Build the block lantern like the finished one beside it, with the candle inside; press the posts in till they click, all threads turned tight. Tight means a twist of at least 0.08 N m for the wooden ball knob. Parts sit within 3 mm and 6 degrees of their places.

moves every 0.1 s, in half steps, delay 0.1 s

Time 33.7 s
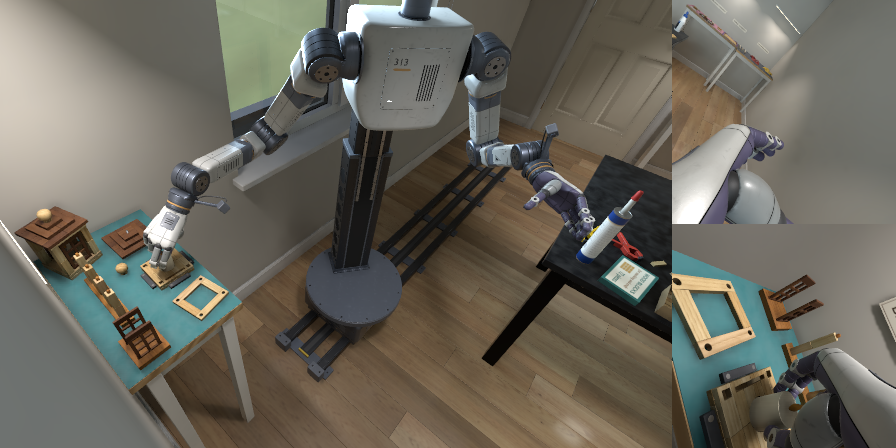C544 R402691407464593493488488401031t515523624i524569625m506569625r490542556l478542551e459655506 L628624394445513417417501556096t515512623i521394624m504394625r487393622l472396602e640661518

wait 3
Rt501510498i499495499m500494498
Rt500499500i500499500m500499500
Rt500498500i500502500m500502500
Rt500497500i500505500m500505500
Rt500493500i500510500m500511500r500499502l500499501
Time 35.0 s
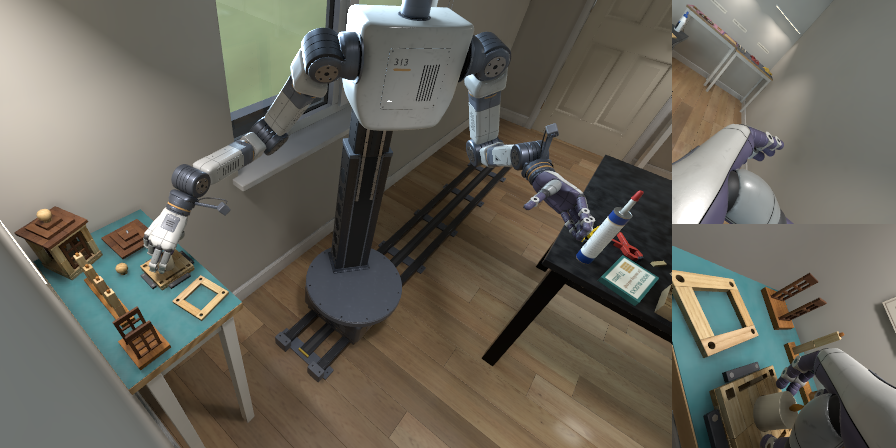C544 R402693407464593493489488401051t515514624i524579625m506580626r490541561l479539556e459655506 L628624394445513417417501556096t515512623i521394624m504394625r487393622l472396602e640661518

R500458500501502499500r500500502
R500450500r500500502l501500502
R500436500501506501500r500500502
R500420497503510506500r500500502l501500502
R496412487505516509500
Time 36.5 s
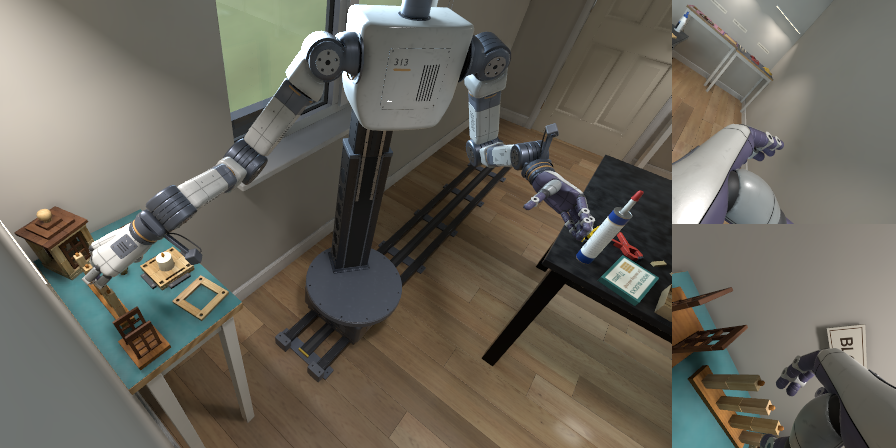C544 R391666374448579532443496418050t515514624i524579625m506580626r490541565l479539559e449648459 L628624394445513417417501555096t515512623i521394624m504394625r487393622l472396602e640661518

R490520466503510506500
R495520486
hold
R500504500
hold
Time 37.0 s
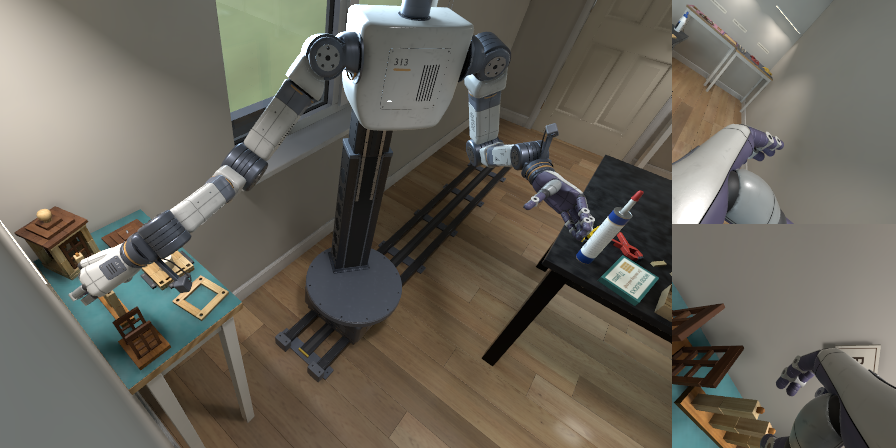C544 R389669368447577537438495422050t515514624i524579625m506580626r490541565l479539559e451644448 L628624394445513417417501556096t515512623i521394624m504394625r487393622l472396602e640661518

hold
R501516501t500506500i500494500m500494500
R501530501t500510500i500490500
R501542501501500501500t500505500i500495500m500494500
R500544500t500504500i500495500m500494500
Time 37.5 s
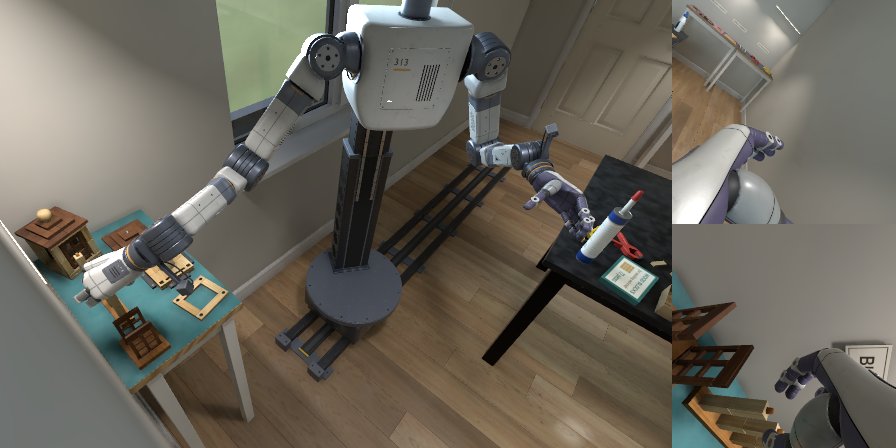C544 R389672368447577537438495422037t515521624i524572625m506574626r490541565l479539559e452645448 L628624394445513417417501556096t515512623i521394624m504394625r487393622l472396602e640661518

R501538499t500499500i500499500m500499500
R500526500t501505499i500496499m500497499
R500514500t500503500i500499500
Rt500506499i500497500m500495499
Rt501512497i499494499m500492498r500500497l500501498
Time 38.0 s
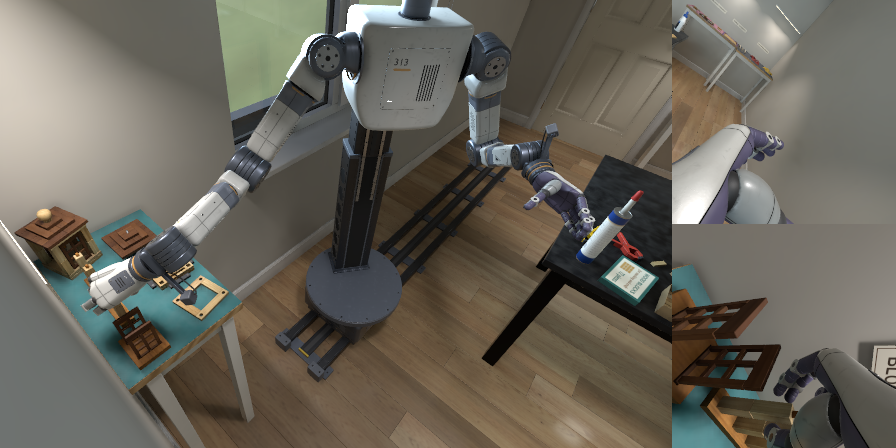C544 R389680368447576537438495422029t515525624i524569625m506570625r490541565l479539559e453646448 L628624394445513417417501556096t515512623i521394624m504394625r487393622l472396602e640661518

Rt500502500i500499500m500499500r500499500l501500500
Rt500496501i500503500m500503501r500499501l500500501
R500498500t499498502i501498501m500498502
R500496500499498499500m500496501r500500501
Rt500504500m500495500
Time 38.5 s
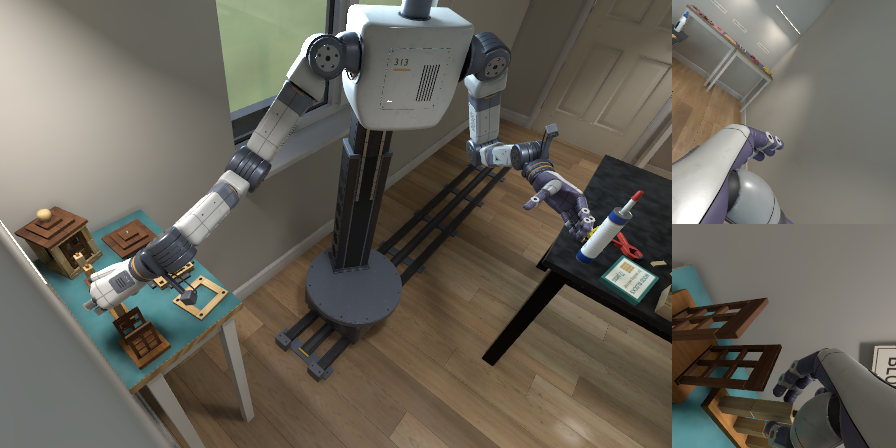C544 R389679368447576537438495422023t515527624i524566625m506566626r490540566l478539560e453647448 L628624394445513417417501556096t515512623i521394624m504394625r487393622l472396602e640661518

R499498501t500505500i500494500m500494500
Ri500494500m500494500
Rt500503500i500494500m500494500
Rt500501499i499498499m500499499
Rt501506498i499498499m500498498r500500499l501500499
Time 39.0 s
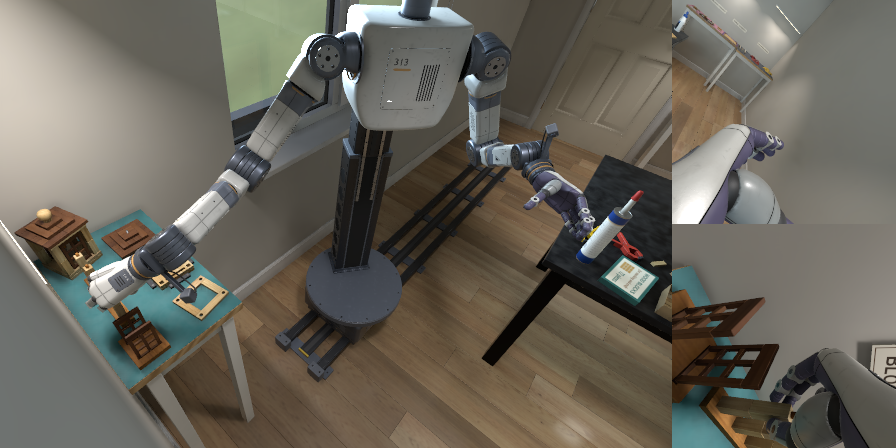C544 R389679368447577536439495421013t515530625i524559626m506559626r490540566l478539560e453647449 L628624394445513417417501556096t515512623i521394624m504394625r487393622l472396602e640661518

Rt501511497i499497499m500496498r500500497l501500497
Rt501513497i499495499m500495498
R500492500i499494498r500500497l501500497
R500476500m500494497r500500497l501501497
R499452499i499493498
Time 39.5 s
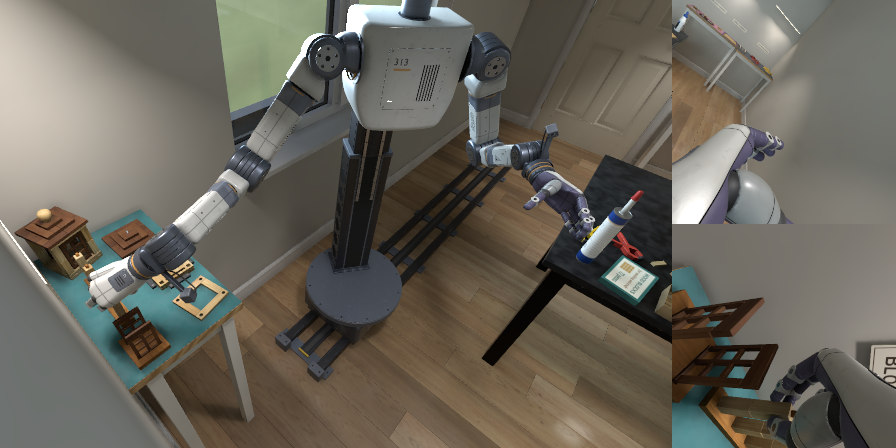C544 R389678368447577536439495421012t515532624i524559626m507559626r490540562l479539556e453647449 L628624394445513417417501556096t515512623i521394624m504394625r487393622l472396602e640661518

R499430499i499494498r500500497l500500498
R500418506m499494498r500501497l500500498
R503418516
R510434534r500501498l500501498
R514454557
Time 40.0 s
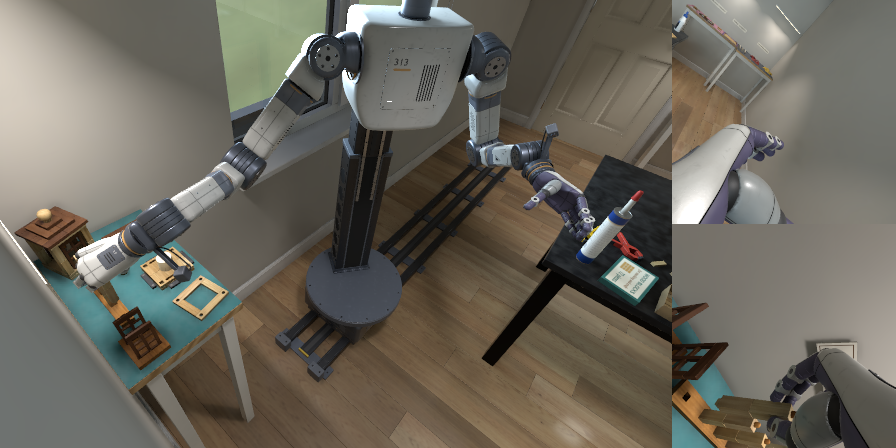C544 R389661370447577536439494421012t515532624i524559626m506559626r490541558l479540553e450644449 L628624394445513417417501556096t515512623i521394624m504394625r487393622l472396602e640661518

R520476579
R524490595r500501499l500501499
R523498603
R525502605
R525502605r499501499
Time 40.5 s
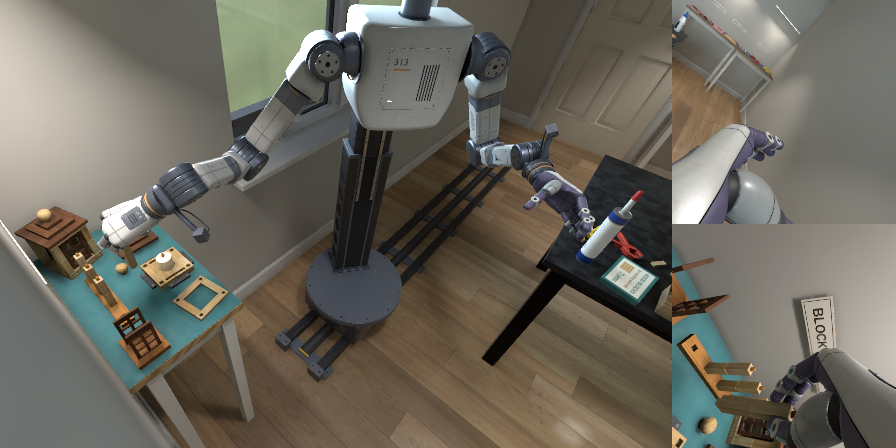C544 R394656391447577535439494421011t515532624i524559626m506559626r490542557l478541551e449650465 L628624394445513418417501556096t515512623i521394624m504394625r487393622l472396602e640661518

R526506603
R524516597
R520530585501502499500e528514585
R515548564e530510572
R511564542e534510558
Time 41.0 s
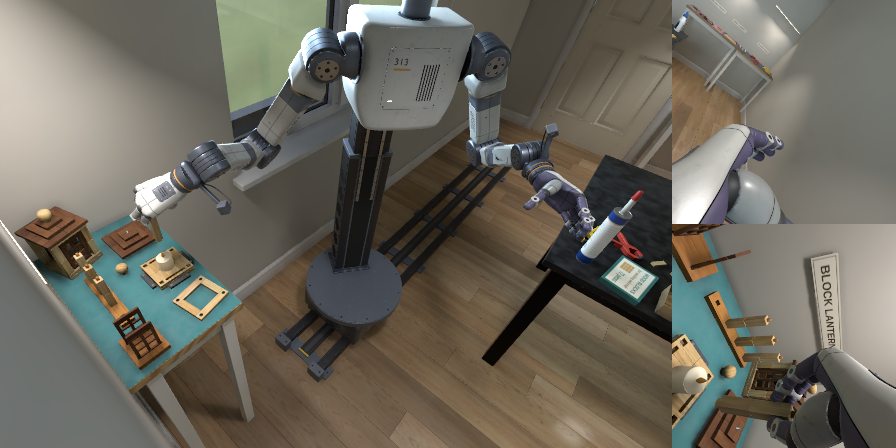C544 R400660415447577536439494421011t515532624i524559626m506559626r490542556l478542551e455656489 L628624394445513418417501556096t515512623i521394624m504394625r487393622l472396602e640661518

R506570524e532510541
R504562510e523508525
R501540504
R500518500
R500504500
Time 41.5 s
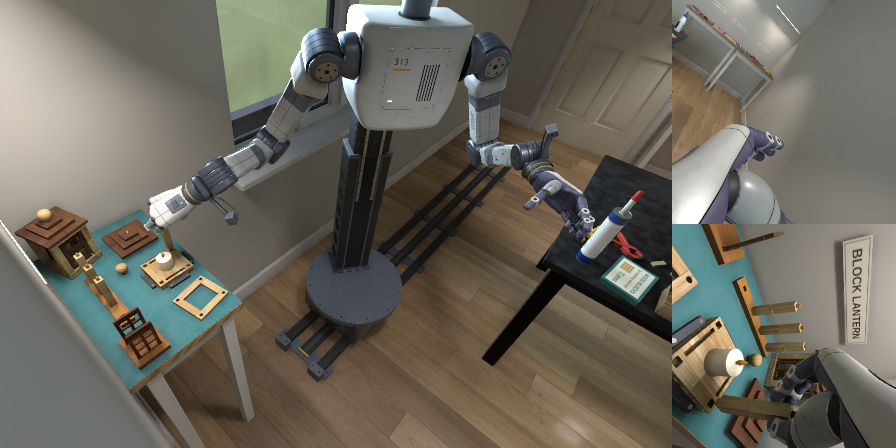C544 R401673420447577536438495421011t515532624i524559626m506559626r490542556l478542551e461658498 L628624394445513418417501556096t515512623i521394624m504394625r487393622l472396602e640661518

hold
hold
R500504500503500500500
R499508499504500499500
R499508499
R500506500
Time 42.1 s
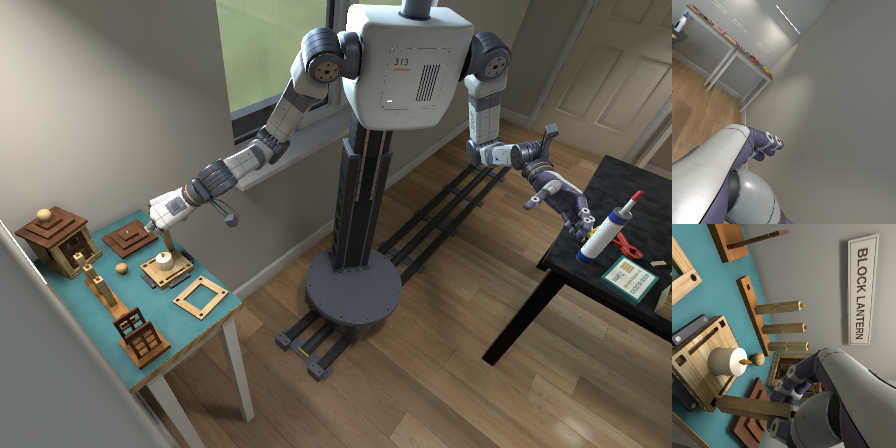C544 R401675420448576538438497421011t515532624i524559626m506559626r490542556l478542551e461658498 L628624394445513417417501556096t515512623i521394624m504394625r487393622l472396602e640661518

R500504500
R500506500
R500508500
R500508500
R500508500
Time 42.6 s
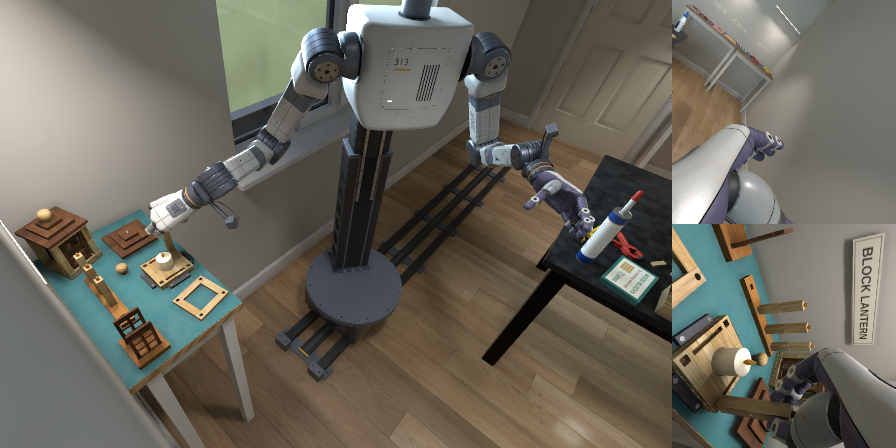C544 R401676420448576538438497421011t515532624i524559626m506559626r490542556l478542551e461658498 L628624394445513417417501556096t515512623i521394624m504394625r487393622l472396602e640661518

R500508500
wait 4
R500504500
hold
hold
Rt501509498i499496499m500496499
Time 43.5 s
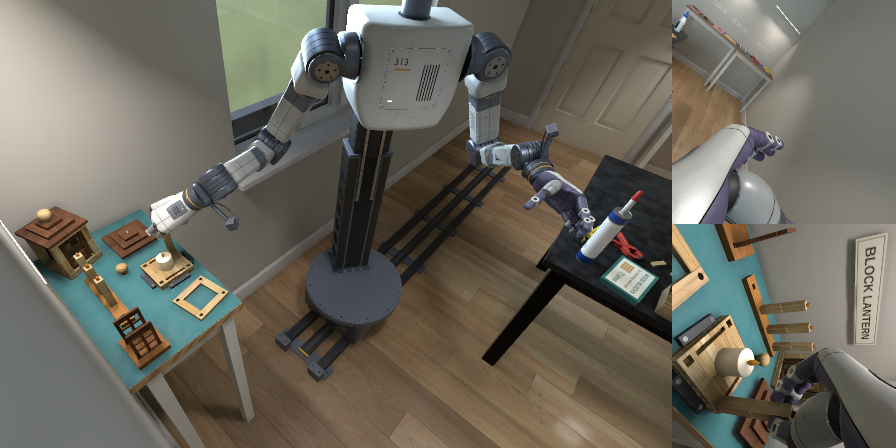C544 R401677419448576538438497421011t515532624i524559625m506559626r490542556l478542551e462658498 L628624394445513417417501556096t515512623i521394624m504394625r487393622l472396602e640661518

Rt500503499i500499499m500499499
Rt500499500i500501500m500501500
Rt500497500i500503500m500503500
R499502501t500495500i500505500m500505500
Rt501491500i500510500m500510500r500500503l500499501
Rt501495500i500508500m500508500r500499504l501498505
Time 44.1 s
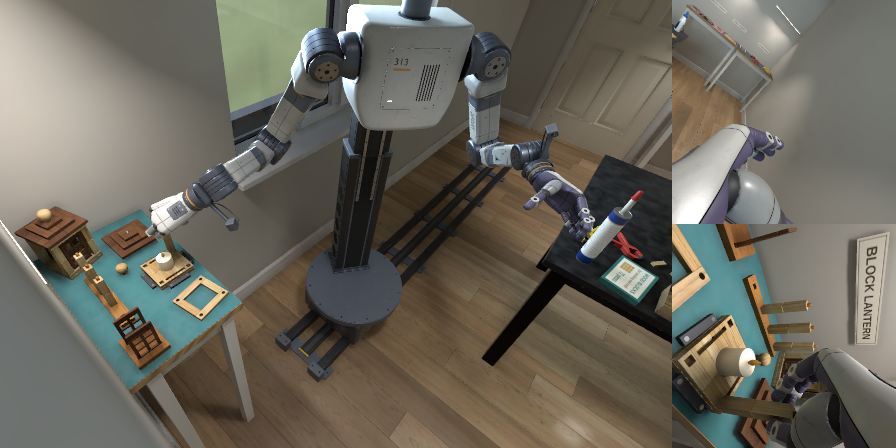C544 R401678420448576538438497421018t514529624i524562625m506562626r490542556l478542551e462658498 L628624394445513417417501556096t515512623i521394624m504394625r487393622l472396602e640661518

Ri500505500r500498507l500499504
Rl500499503
Rr500501503l500500502
R500498500r500500502
R500484500r500500502l501500502
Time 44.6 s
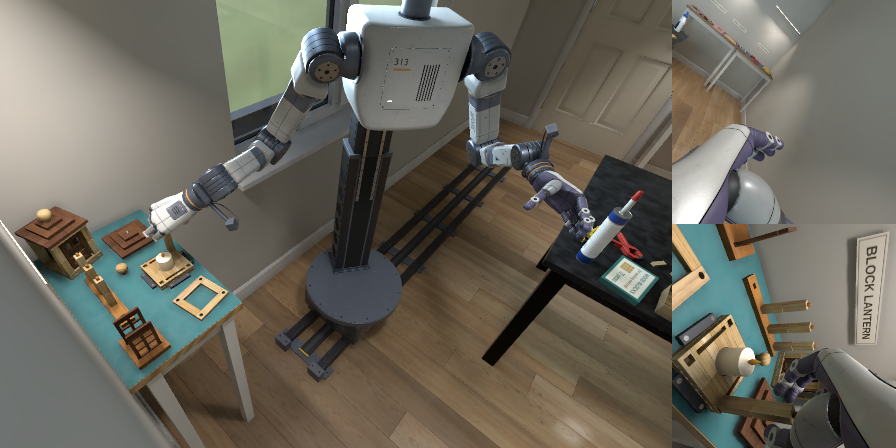C544 R401678420448576538438497421031t515524624i524569625m506570626r490540563l478540556e462658498 L628624394445513417417501556096t515512623i521394624m504394625r487393622l472396602e640661518

R500466500
R500454500r500500502l501500502
R501450499
R499454496
R493462490
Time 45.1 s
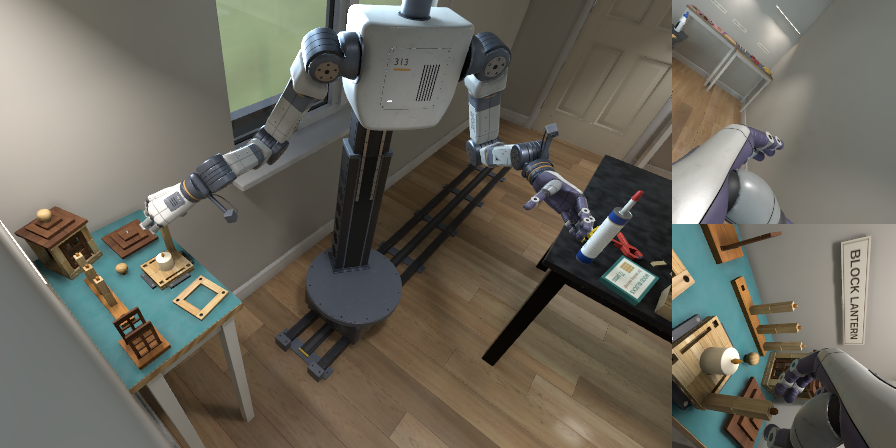C544 R401670420448576538438497421031t515524624i524569625m506570626r490541566l479540559e460658497 L628624394445513417417501556096t515512623i521394624m504394625r487393622l472396602e640661518

R486476472
R477492454
R465502429
R456506413499500501500e467484425
R451506404
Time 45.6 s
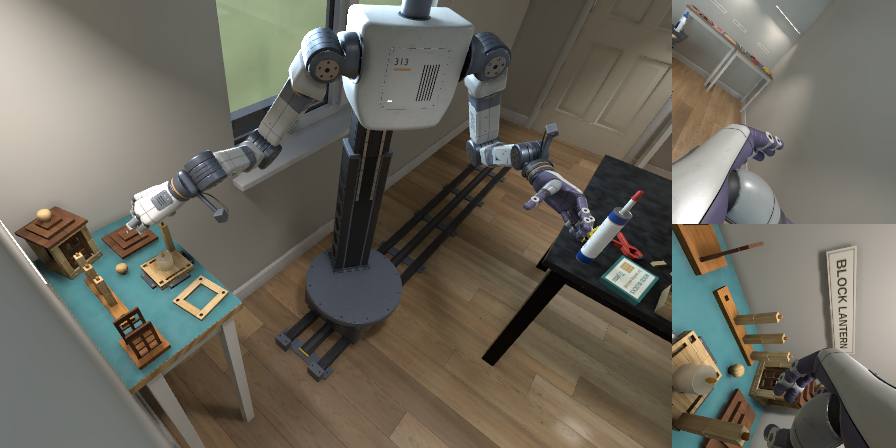C544 R397665411448576538438497421031t515524624i524569625m506570626r490541566l479540559e455656487 L628624394445513417417501555096t515512623i521394624m504394625r487393622l472396602e640661518

R449504403
R451504401
R454504404497500503500
R457506414
R465506429
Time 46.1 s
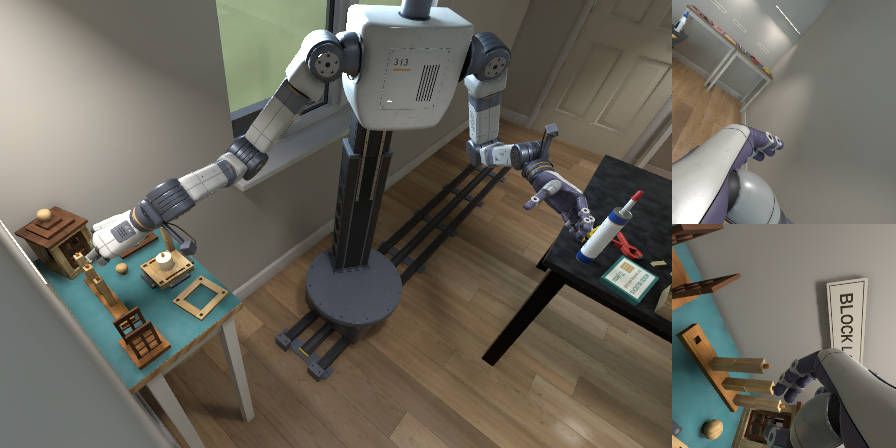C544 R385666387447576538438496422031t515524624i524569625m506570626r490541566l479540559e448649464 L628624394445513417417501555096t515512623i521394624m504394625r487393622l472396602e640661518

R477512454
R488518475
R496516493
hold
hold
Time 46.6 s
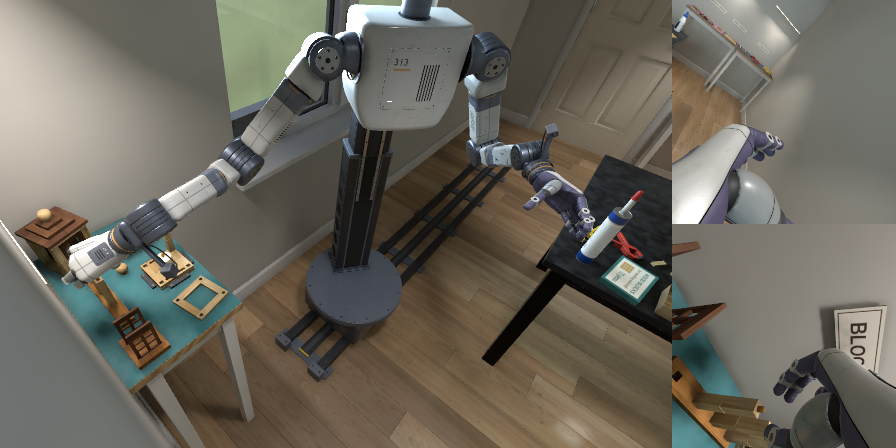C544 R379669376447576537438495422031t515524624i524569625m506570626r490541566l479540559e448645454 L628624394445513417417501555096t515512623i521394624m504394625r487393622l472396602e640661518

hold
hold
R501514499
R501530499500498500500
R500542500
R499542501
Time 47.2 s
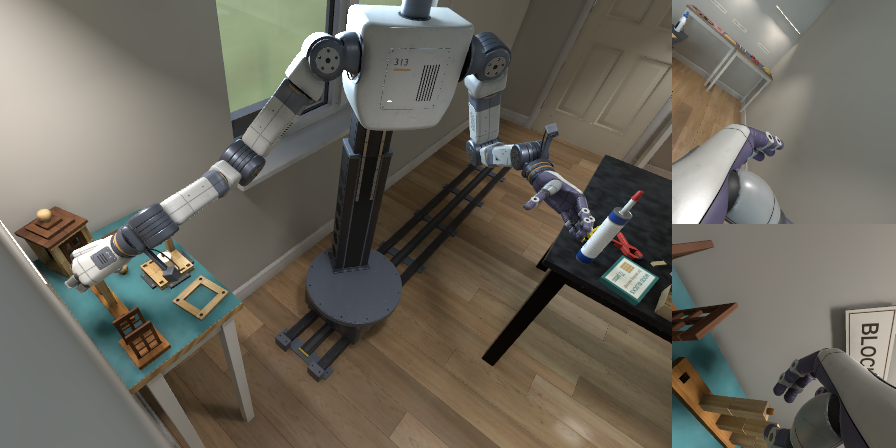C544 R380673376447576537439495421031t515524624i524569625m506570626r490541566l479540559e448646454 L628624394445513417417501556096t515512623i521394624m504394625r487393622l472396602e640661518

R500536500
R500526500
hold
R500504500
hold
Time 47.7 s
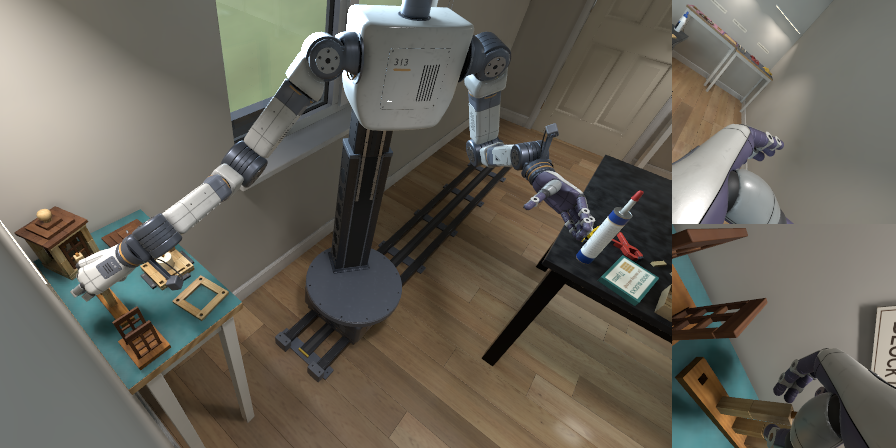C544 R380679376446576536439495421031t515524624i524569625m506570626r490541566l479540559e450647455 L628624394445513417417501556096t515512623i521394624m504394625r487393622l472396602e640661518

hold
Rt500505500i500495500m500494500
R500502503
Rt500505500i500495500m500494500
R500500500t500505500i500495500m500494500
Rt500504500i500495500m500494500
Rt500504500i500495500m500494500
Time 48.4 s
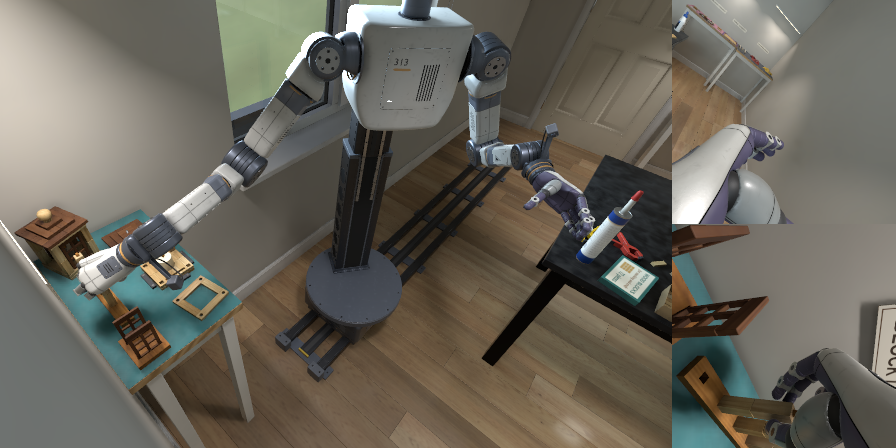C544 R379680376447576536439495421018t515530624i524564625m506563626r490541566l479540559e450647455 L628624394445513417417501556096t515512623i521394624m504394625r487393622l472396602e640661518

Rt499500500i500494500
Rt500501500i500498500m500498499
Rt500507498i499498499m500497498r500500499
R500498500t501513496i499498498m500496497r500500497l500500498
R500484500t501515495i499496498m500494497
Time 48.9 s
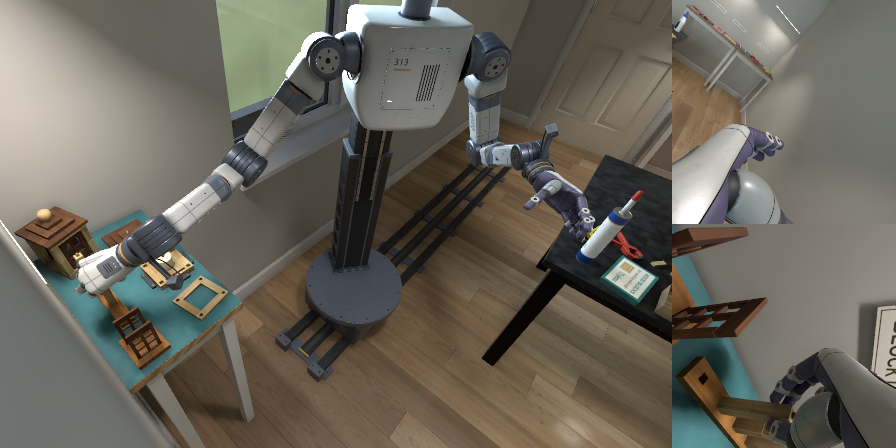C544 R380679376447576536439495421013t515530625i524559626m506558626r490541566l479540559e450647455 L628624394445513417417501556096t515512623i521394624m504394625r487393622l472396602e640661518

R500466500t501513496r500500497l501500497
R500444500t501511497i499494498r500500497
R503430503l501501498
R514434512r500500497l500500498
R527448524
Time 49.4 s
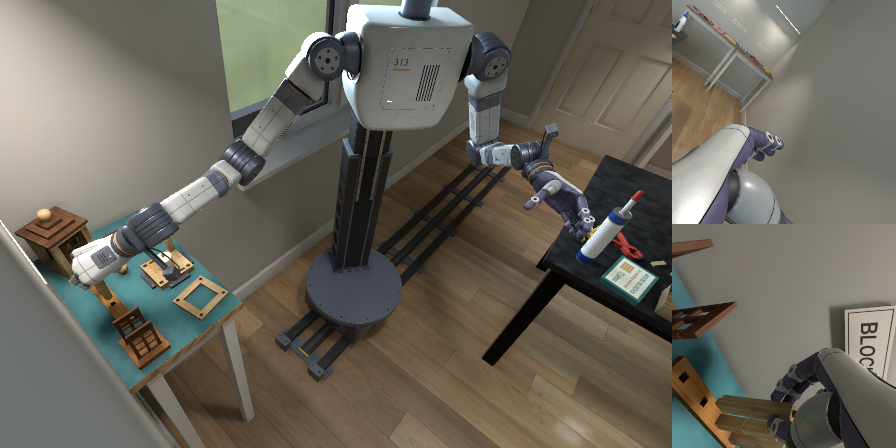C544 R380670376446576536439495421012t515532624i524559625m507559625r490540562l479540556e448646455 L628624394445513417417501556096t515512623i521394624m504394625r487393622l472396602e640661518

R548470541r500501497l500500498
R565488554
R576498563e521534565
R580500568500502500500r500501498l500501498e524532568
R583500571
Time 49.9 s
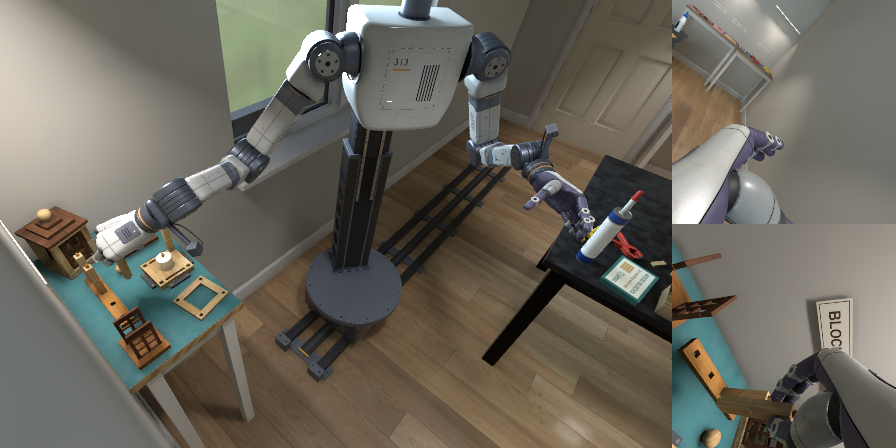C544 R392662387446576536439494421012t515532624i524559625m507559625r490541559l479540553e450651465 L628624394445513418417501556096t515512623i521394624m504394625r487393622l472396602e640661518

R583502568
R576508563i499495499r500501498l500501499
R568518554
R550534541
R533546527
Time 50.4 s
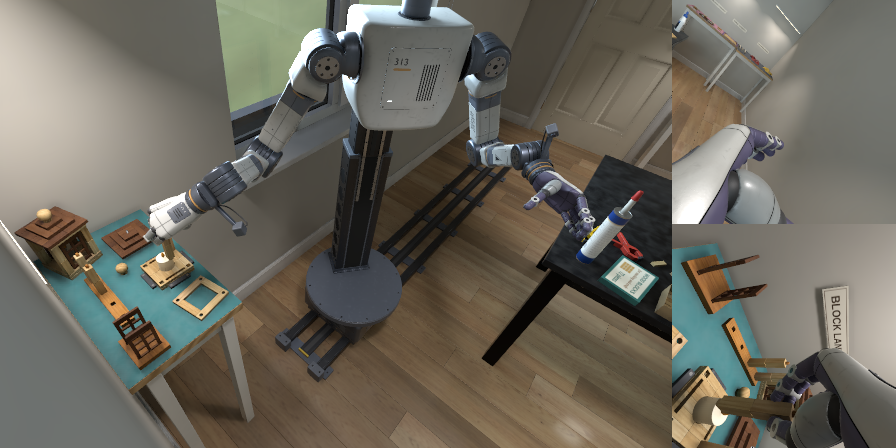C544 R411664403446576536439494421012t515532624i524559625m507559625r490543556l478542551e458658481 L628624394445513417417501556096t515512623i521394624m504394625r487393622l472396602e640661518

R515548513
R507544505
R501528501
hold
hold
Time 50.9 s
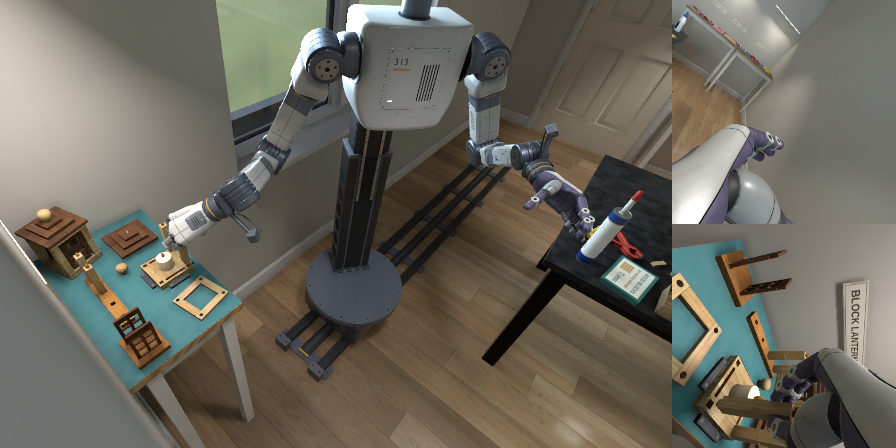C544 R416674407447576536438494422012t515532624i524559626m507559625r490543556l478542551e463660487 L628624394445513417417501556096t515512623i521394624m504394625r487393622l472396602e640661518

hold
hold
hold
R501498499
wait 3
R499504501499496496500
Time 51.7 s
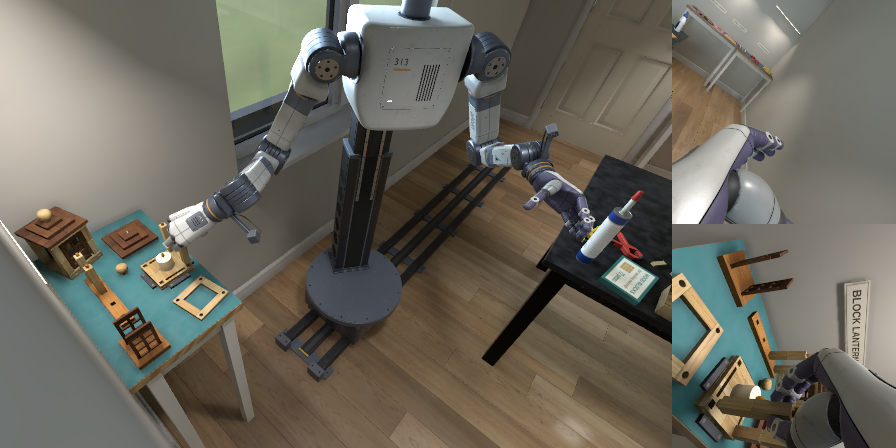C544 R416674407447576536438494422012t515532624i524559626m507559625r490543556l478542551e463660487 L628624394445513417417501556096t515512623i521394624m504394625r487393622l472396602e640661518

R500508503499492493500
R500508503
R500506500
R500506500
R500506500
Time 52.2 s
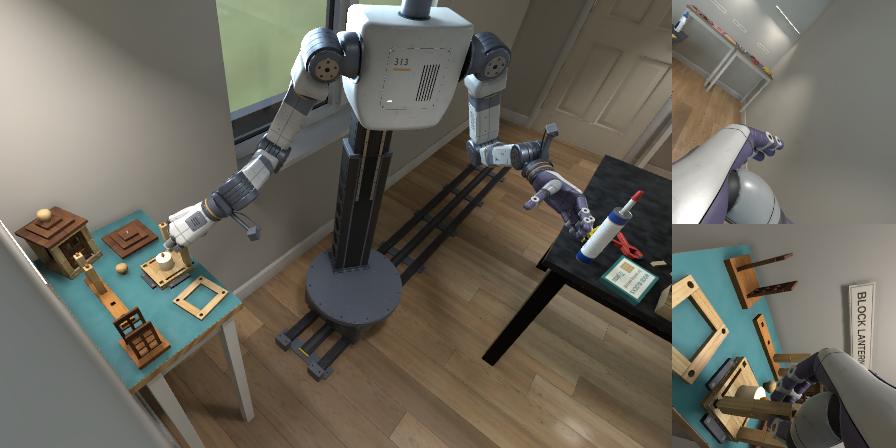C544 R416675407448578534441496419012t515532624i524559626m507559625r490543556l478542551e463660489 L628624394445513417417501556096t515512623i521394624m504394625r487393622l472396602e640661518

R500508500
R500508500
R500508500
R500508500
hold
